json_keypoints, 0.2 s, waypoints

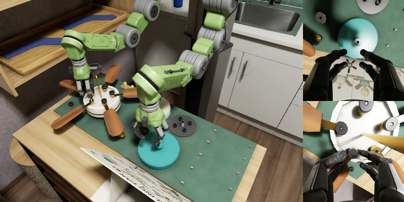R 603 -65 109, 0 0 -100, 51 86 0, 32, tips 19 -24 147, 18 24 146, -18 24 147, -18 -24 146. L 535 348 139, 0 0 -100, -50 87 0, 31, tips 19 23 146, 18 -24 147, -18 -23 146, -18 24 147. Base. Camera 812 760 786, -41 -59 -69, -81 59 -3
{"right": {"points": [602.9, -65.4, 229.3, 589.6, -87.8, 109.3, 616.3, -43.1, 109.3], "thumb": [18.9, -24.3, 146.8], "index": [18.4, 23.7, 146.2], "middle": [-18.4, 23.8, 146.6], "ring": [-18.4, -23.6, 146.3]}, "left": {"points": [535.0, 348.2, 258.8, 522.4, 370.5, 138.8, 547.8, 326.4, 138.8], "thumb": [18.8, 23.4, 146.2], "index": [18.4, -23.5, 147.0], "middle": [-18.4, -23.1, 146.0], "ring": [-18.4, 23.8, 147.0]}, "base": [0.0, 0.0, 0.000]}

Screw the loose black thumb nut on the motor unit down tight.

{"right": {"points": [603.6, -63.3, 229.3, 593.0, -87.3, 109.3, 614.1, -39.6, 109.2], "thumb": [18.9, -24.4, 146.7], "index": [18.4, 23.2, 146.2], "middle": [-18.4, 23.7, 146.7], "ring": [-18.4, -23.9, 146.2]}, "left": {"points": [535.0, 348.0, 258.8, 522.4, 370.5, 138.9, 548.0, 326.2, 138.8], "index": [18.4, -23.4, 147.0], "middle": [-18.4, -23.4, 146.1], "ring": [-18.4, 23.6, 146.2]}}
